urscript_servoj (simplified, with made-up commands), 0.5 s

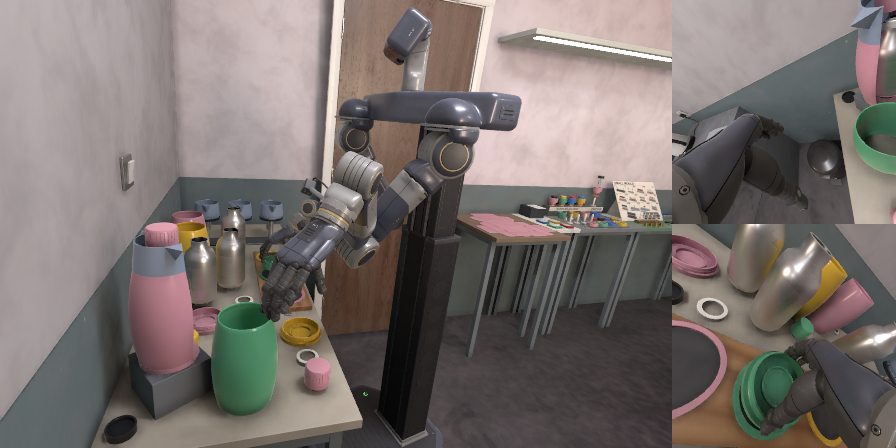R joints 18 -29 26 109 26 -48 -24, 258 -389 89, -1 -1 -100, 90 -43 -1, 96, tips 14 -13 123, 21 105 124, 4 107 125, -13 103 122, -28 98 105. L joints -23 40 52 112 -21 -99 -27, 481 319 332, -1 0 -100, -96 -27 1, 96, tips 15 12 123, 21 -106 124, 4 -106 125, -13 -107 122, -28 -104 102. Torso joints 689. Base. Camera 700 831 635, -47 -84 -29, -88 47 8
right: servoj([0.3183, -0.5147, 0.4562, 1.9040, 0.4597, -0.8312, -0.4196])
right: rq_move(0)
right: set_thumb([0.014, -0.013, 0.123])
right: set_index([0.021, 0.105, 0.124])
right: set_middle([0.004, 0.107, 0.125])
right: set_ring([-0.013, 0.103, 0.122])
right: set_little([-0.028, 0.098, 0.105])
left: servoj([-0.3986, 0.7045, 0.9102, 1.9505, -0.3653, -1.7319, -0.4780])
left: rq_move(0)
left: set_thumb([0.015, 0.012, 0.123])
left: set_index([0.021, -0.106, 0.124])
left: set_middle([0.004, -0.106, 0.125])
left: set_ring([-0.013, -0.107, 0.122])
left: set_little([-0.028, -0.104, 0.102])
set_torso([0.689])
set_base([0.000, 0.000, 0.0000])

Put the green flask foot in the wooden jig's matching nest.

right: servoj([0.2957, -0.5002, 0.4943, 1.8013, 0.5181, -0.7620, -0.4954])
right: rq_move(20)
right: set_thumb([0.014, 0.014, 0.128])
right: set_index([0.020, 0.092, 0.128])
right: set_middle([0.005, 0.099, 0.126])
right: set_ring([-0.013, 0.100, 0.122])
right: set_little([-0.028, 0.098, 0.106])
